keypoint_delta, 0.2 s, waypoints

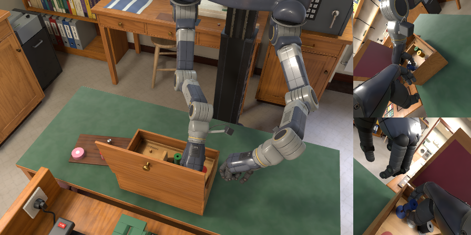R 53 906 520, -5 98 -19, -20 -19 -96, 21, tips 14 28 124, 23 63 125, 6 65 125, -10 43 56, -22 42 51. L 178 853 492, -7 98 -19, 93 0 -35, 30, tips 15 -24 124, 24 -70 126, 6 -69 125, -10 -40 66, -22 -39 60. Base. Camera 1040, -1 75 67, 100 2 0

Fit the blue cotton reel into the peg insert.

R501503501497496485503502514t501513496i499495499m500492497r500500500l500500500 L500500500496500502504500498t500500500m500501500r500500500l500500500 B500500500
